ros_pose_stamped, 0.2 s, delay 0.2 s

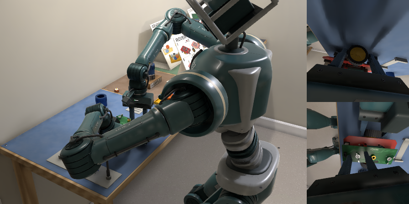R 352 36 98, 1 0 -100, 95 32 0, 37. L 400 103 33, 0 -54 -84, 100 0 -1, 66. Base. Camera -257 911 745, 47 -75 -47, -85 -52 0
right_pose: {position: {x: 0.3521, y: 0.0362, z: 0.0984}, orientation: {x: 0.585, y: 0.811, z: 0.000, w: 0.003}}
right_gripper: {position: 0.0374}
left_pose: {position: {x: 0.3999, y: 0.1031, z: 0.0335}, orientation: {x: 0.676, y: 0.680, z: -0.203, w: 0.199}}
left_gripper: {position: 0.0658}
base: {forward: 0.0000, left: 0.0000, turn_left: 0.000}

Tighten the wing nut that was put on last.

right_pose: {position: {x: 0.3521, y: 0.0364, z: 0.0984}, orientation: {x: 0.585, y: 0.811, z: 0.000, w: 0.003}}
right_gripper: {position: 0.0023}
left_pose: {position: {x: 0.3998, y: 0.1031, z: 0.0335}, orientation: {x: 0.676, y: 0.680, z: -0.203, w: 0.199}}
base: {forward: -0.0001, left: -0.0001, turn_left: 0.000}
